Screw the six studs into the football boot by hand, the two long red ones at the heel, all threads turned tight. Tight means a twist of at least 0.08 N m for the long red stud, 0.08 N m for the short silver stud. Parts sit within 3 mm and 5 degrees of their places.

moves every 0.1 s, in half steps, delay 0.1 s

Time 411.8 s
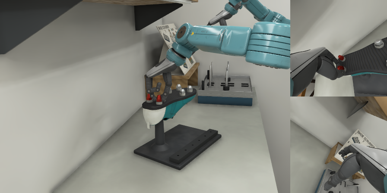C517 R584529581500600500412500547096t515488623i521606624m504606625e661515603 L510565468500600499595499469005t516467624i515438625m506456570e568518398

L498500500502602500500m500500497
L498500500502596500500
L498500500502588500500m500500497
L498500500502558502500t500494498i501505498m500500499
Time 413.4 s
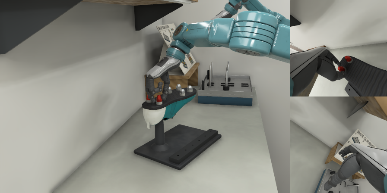C517 R584529581500600500412500547096t515488623i521606624m504606625e661515603 L509565467500600500582500557012t515472625i515433625m506456572e564513414

L502500500498462500500t500500499i500506500m500500501
L500502500500526498500t500496499i500502499
L500502498500578498500t501493498i501506498m500500497e513498428
L500500498500604500500t501490497i502507497
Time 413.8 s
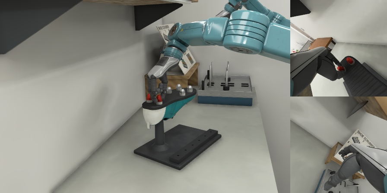C517 R584529581500600500412500547096t515488623i521606624m504606625e661515603 L509565468500600500575500566007t515469624i515438625m506456574e562512422

L500500500500614500500t500490497i501507498m500500497
L500500500502618500500t500490497m500500497e528526401
L500500500502616500500m500500497
L500500498502610500500i501507498m500500497
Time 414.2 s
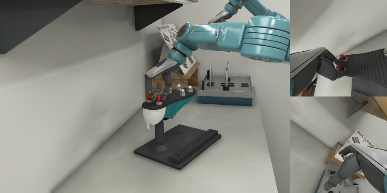C517 R584529581500600500412500547096t515488623i521606624m504606625e661515603 L509565468501600500600499492005t516468624i516438625m506456570e567515402

L498500498502606500500i501509498m500500497
L498500500502602502500i501509497m500500497
L498498500502598502500
L498498498502590500500m500500497
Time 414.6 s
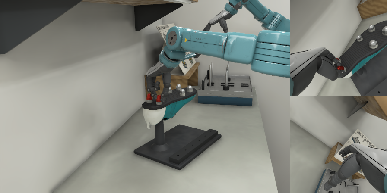C517 R584529581500600500412500547096t515488623i521606624m504606625e661515603 L510565468500600499568499426005t516467624i515438625m507456567e570522393

L498500500502568500500t500494498i501506498m500500498e484508521
L498500500502512500500t500498500i500502500m500500501
L498498500500454500500t500501500i500499500
L500498498500418500500t500501500i500498500
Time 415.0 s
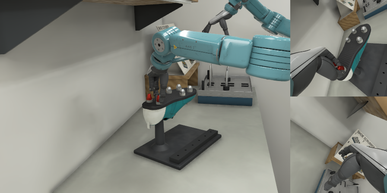C517 R584529581500600500412500547096t515488623i521606624m504606625e661515603 L509565467500600500544500410006t516468624i515438625m507456565e568524396

L500500500500406500500t500502500i500498500
L500500502500400500500i500498500e502466512
L500500502500396500500
L500498500500392502500
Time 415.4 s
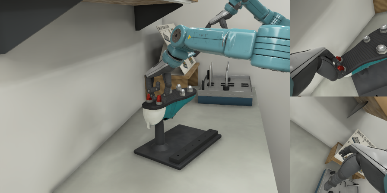C517 R584529581500600500412500547096t515488623i521606624m504606625e661515603 L509565467501600499590499457009t516470624i515436625m507456567e570519394

L498500500500386502500
L498500500500384500500t500501500m500500502e474468590
L500500502500382500500t500502500i500499500m500501505
L500500502500390500500t500496500i500503500m500501507
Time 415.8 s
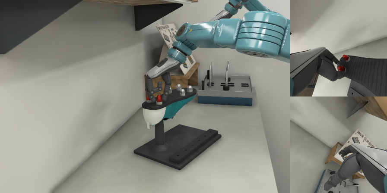C517 R584529581500600500412500547096t515488623i521606624m504606625e661515603 L509565467500600500593500536010t515471624i515435625m507456568e566513407

L502502502500404500500t499500500e483496595
L502502500500434498500
L500500500498468498500t500499500i500499500
Lt500494499i500503499
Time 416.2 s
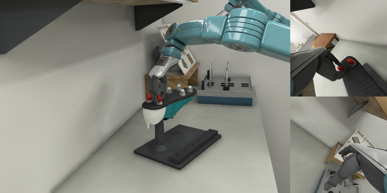C517 R584529581500600500412500547096t515488623i521606624m504606625e661515603 L509565467500600500558500581009t515471624i516437625m507457574e562511425

Lt501490498i501506498m500500497
Lt501489497i501509498
L500500500500508500500t501492498i501506499m500500497
L500500500502540500500t501492498m500500497
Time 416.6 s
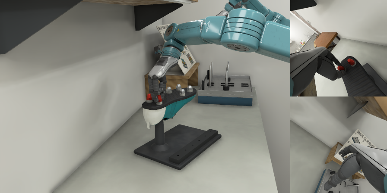C517 R584529581500600500412500547096t515488623i521606624m504606625e661515603 L509565468500600499557500582005t515468624i516439625m507457571e562511427

L500502500502578500500i501506498m500500497
L500502498502604500500t501491498i501508498m500500497e518504401
L500500500500614500500m500500497
L500500500500616500500t500490497m500500497
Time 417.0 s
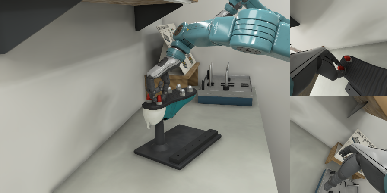C517 R584529581500600500412500547096t515488623i521606624m504606625e661515603 L509565468501600500593499538005t515468624i516439625m507457568e564511414

L500502500502616500500i501509497m500500497e528530411
L500502498502610500500m500500497
L500502498502606500500m500499498
L498502500500600500500
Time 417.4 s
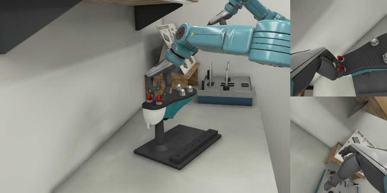C517 R584529581500600500412500547096t515488623i521606624m504606625e661515603 L510565468500600500591500459004t515467624i515439625m507457564e569517396

L498500500500596500500
L498500500500594500500
L498500498500598500500
L500500500502578500500t500494498i501506498
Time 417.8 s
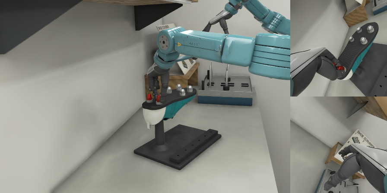C517 R584529581500600500412500547096t515488623i521606624m504606625e661515603 L509565468500600499545499410005t515468624i516439625m507456563e569523394

L500500500502506500500t500499500i500501500
L500500500498438500500t500501500i500499500
L500500498498406500500t500501500i500498500
L500500500500402500500t500502500i500498500
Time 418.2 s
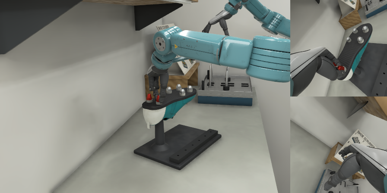C517 R584529581500600500412500547096t515488623i521606624m504606625e661515603 L509565467500600499550499413007t515469624i515438625m507456563e568524395

L500502500502400500500t500502500i500498500
L500500500502398500500
L500500500500394500500e487464541
L498498502500388500500t500501500m500500501
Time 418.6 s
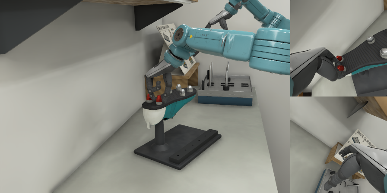C517 R584529581500600500412500547096t515488623i521606624m504606625e661515603 L509565467501600500595499467010t515471624i515435625m507456563e569520394

L498498502500384502500m500501505
L498500500498382500500t500502500i500499500m499500506
L500500500498386500500t500496500i500503500m499500509e477478606
L502500502500390500500t501500500
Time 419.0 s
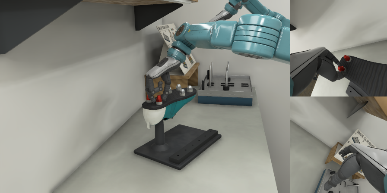C517 R584529581500600500412500547096t515488623i521606624m504606625e661515603 L509565467500600500588500547011t515472624i516435625m506456568e564514410

L502500502500434500500
L500502500500504498500t500499500i499500500
L500502498500566500500t500494499i500504499m500500499
L500500498500600500500t500490498i501507498m500500497e518506409
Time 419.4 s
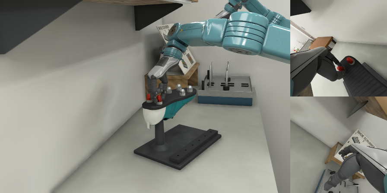C517 R584529581500600500412500547096t515488623i521606624m504606625e661515603 L509565468500600500573500568009t515471624i515437625m506456574e562513422

L502500500500612500500t500489497i501509497
L500500500500616500500m500500497
L500500500502616500500m500500497e529530413
L500500498502612500500i501508498m500500497
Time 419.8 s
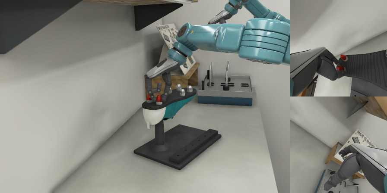C517 R584529581500600500412500547096t515488623i521606624m504606625e661515603 L509565468500600499600500496005t516468624i516439625m506456570e566516403

L500500498502608500500m500500497
L498500498502604500500t500492498m500500497
L498500498502600502500
L498498500502592502500m500500497e490516510
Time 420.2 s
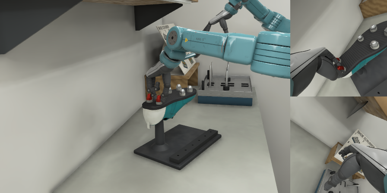C517 R584529581500600500412500547096t515488623i521606624m504606625e661515603 L509565468501600499570499429005t516468624i515439625m506456567e569522393

L498498500502576500500t500493498i501507498
L498500500500524500500t500497499i500503499m500500499
L498500500500464500500t500501500i500499500m500500502
L500498498500424500500m500500502
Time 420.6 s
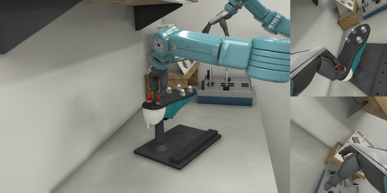C517 R584529581500600500412500547096t515488623i521606624m504606625e661515603 L509565468500600499542499409006t516468624i515439625m506456564e568525396

L500500500500408500500t500502500i500498500e512474490
L500500500500402500500t500502500i500498500
L500500502500396500500
L500500500502392502500i500499500e486468543
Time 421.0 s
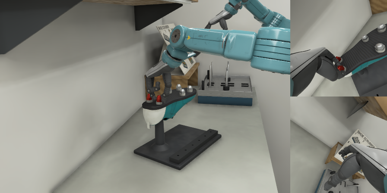C517 R584529581500600500412500547096t515488623i521606624m504606625e661515603 L509565467501600499589499454009t516470624i515436625m506456566e570520394

L498500500500388502500
L498498500500384500500t500501500m500500502
L500500502500382500500t500502500i500499500m500501505e472476603
L500500502500388500500t500497500i500503500m500501508
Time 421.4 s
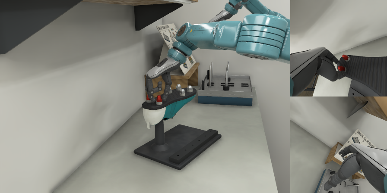C517 R584529581500600500412500547096t515488623i521606624m504606625e661514603 L509565467500600500595500532010t516471624i516435625m506456567e565514406

L500500502498402500500
L502502502500438500500t500501500i500504500e491498561
L502502500500500500500t500499500i500501500
L500500498500558500500t500496499i500504499m500500498
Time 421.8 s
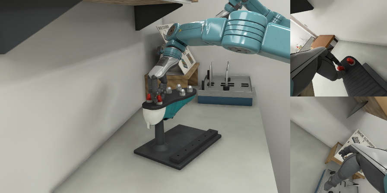C517 R584529581500600500412500547096t515488623i521606624m504606625e661515603 L509565468500600500564500577008t516470624i516437625m506457574e562512424

L500500498500596498500t500491498i501508498m500500497e516506412
L500502500500612498500m500500497
L500500500500616500500t500491497i501507497m500500497e528522399
L500500500502616500500m500500497
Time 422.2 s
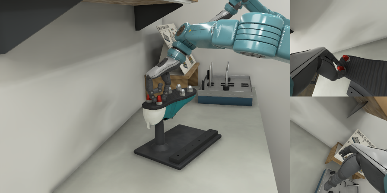C517 R584529581500600500412500547096t515488623i521606624m504606625e662515603 L509565468501600499598500521006t516469624i516439625m507457572e565513409

L500500500502614500500t499490497i501509497m500500497
L500500498502610500500t499491498m500500497e519532448
L500498498502604500500
L498498498502600500500m500500497
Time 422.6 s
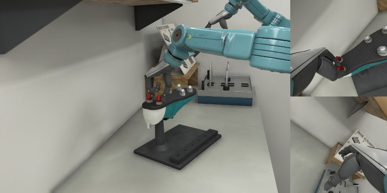C517 R584529581500600500412500547096t515488623i521606624m504606625e661515603 L510565468501600499583499445006t516468624i515438625m507457568e569520394

L498500498502592502500
L498500500502584502500t500492498m500500498
L498500500502536500500t500496499i501504499m499500500e492504512
L498500500502474500500t500501500i500499500m500500502
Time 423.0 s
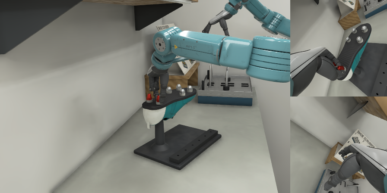C517 R584529581500600500412500547096t515488623i521606624m504606625e662515603 L509565468500600500537500407006t516468624i515438625m507457565e568524395

L500498498500430500500i500498500
L500500500500412500500t500502500i500497500
L500500502500402500500e507468503
L500500500500396500500
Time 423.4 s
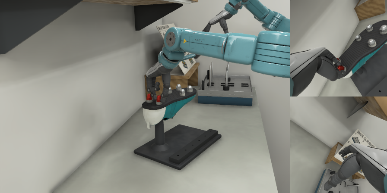C517 R584529581500600500412500547096t515488623i521606624m504606625e662514603 L509565467500600499576499436008t516470624i516436625m507457567e570522393

L500498500500394500500t500502500m500500502
L498498500500388502500i500499500
L498500500500384502500m500500502e475466584
L498500500500382500500m500500502
